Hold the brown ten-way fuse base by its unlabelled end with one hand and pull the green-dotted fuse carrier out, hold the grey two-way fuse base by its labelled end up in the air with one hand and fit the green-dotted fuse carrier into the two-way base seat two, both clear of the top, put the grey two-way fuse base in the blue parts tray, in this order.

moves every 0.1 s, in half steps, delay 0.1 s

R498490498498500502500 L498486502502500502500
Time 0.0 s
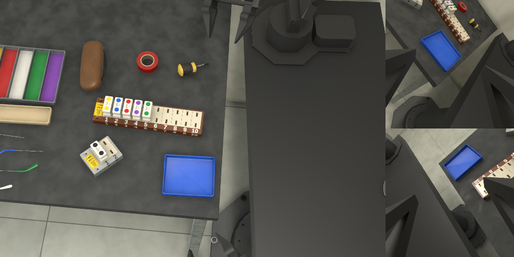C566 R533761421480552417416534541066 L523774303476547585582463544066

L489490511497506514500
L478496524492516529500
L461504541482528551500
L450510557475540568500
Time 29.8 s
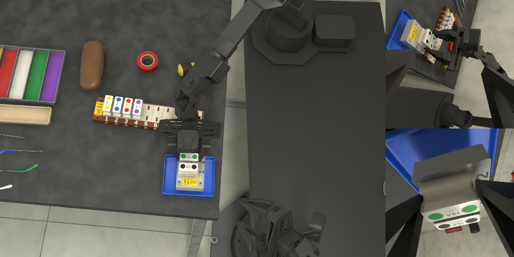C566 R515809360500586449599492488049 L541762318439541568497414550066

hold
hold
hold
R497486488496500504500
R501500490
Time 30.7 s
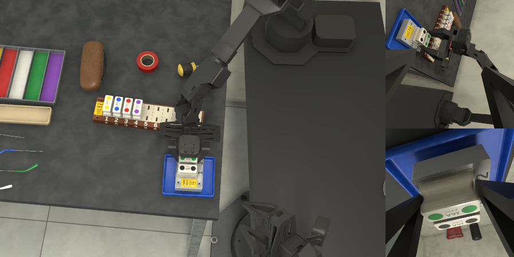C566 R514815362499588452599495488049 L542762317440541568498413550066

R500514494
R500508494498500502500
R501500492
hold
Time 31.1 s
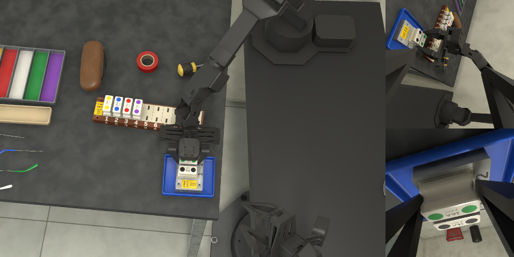C566 R514819362499588453599495488049 L542762317440541568498413550066

R500498494
hold
R500496494500498502517
R497486492498498504500
R495472490496498506500
R491464491494500506500
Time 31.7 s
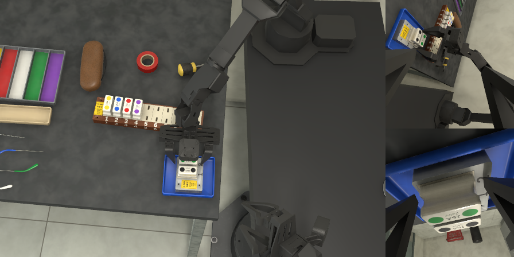C566 R514820362499588453599495488066 L542762317440541568498413550066

R490456495494502506500
R490438503
R491416513
R500400530
R511394545491504507500
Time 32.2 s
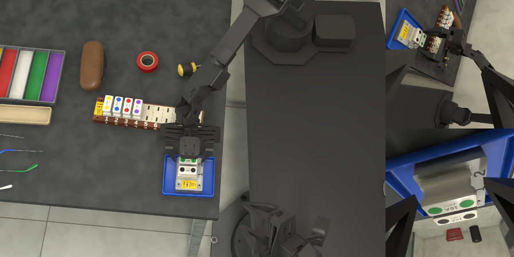C566 R514816363499588453599495488066 L542762317440541568498413550066

R524390560489504509500
R535392573487506511500
R544392581487506513500
R550396586487508513500
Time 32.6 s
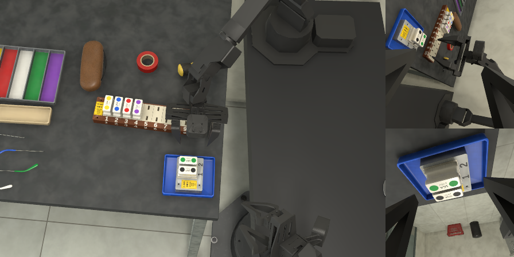C566 R518803371496587451599497487066 L542762317440541568498413550066

R549406578487506513500
R543420565489506511500
R527444544
R514464525
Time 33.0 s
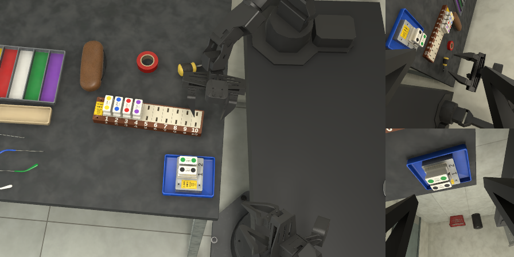C566 R527790384490584446599502485066 L542762317440541568498413550066

hold
R498482506
hold
hold
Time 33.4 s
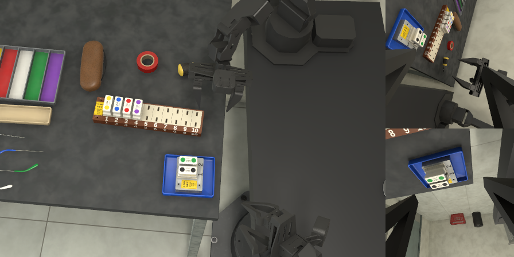C566 R529788387489583446599503484066 L542762317440541568498413550066

hold
hold
hold
hold
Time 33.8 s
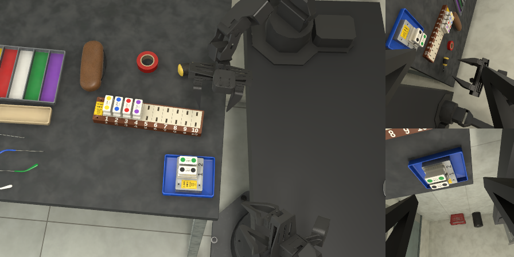C566 R529788387489584446599503484066 L542762317440541568498413550066

hold
hold
hold
hold
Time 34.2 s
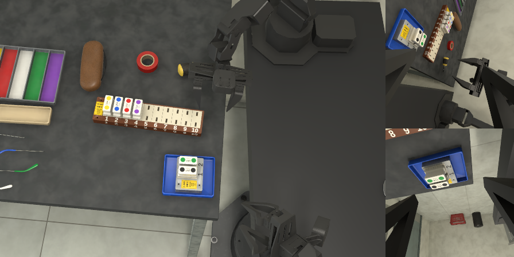C566 R529788387489584446599503484066 L542762317440541568498413550066

done
